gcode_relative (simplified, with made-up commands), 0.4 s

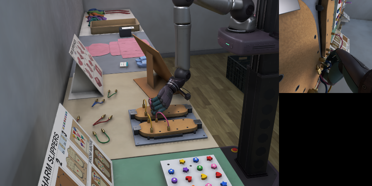R 563 228 49, 83 -9 -55, 9 100 -3, 0, tips 17 36 105, 19 56 108, 7 45 62, -10 42 56, -22 42 51. Base. Camera 737 1402 689, -10 -90 -42, -99 13 -4

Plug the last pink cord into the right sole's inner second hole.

G91 G1 X-1.0 Y-0.2 Z-1.6
